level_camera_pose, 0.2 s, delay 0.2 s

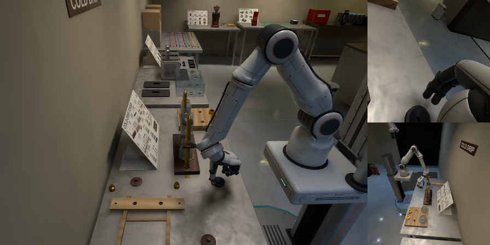R 195 790 797, 0 100 0, 72 0 69, 73, tips 21 19 177, 34 113 178, 9 113 178, -14 57 94, -30 56 85. Base. Camera 840, 2 53 85, 100 -3 0
R549698449500600500572500569073t500500500i500500500m500500500r500500500l500500500 B500500500

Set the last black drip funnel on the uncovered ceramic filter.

R549702449500600500572500569073
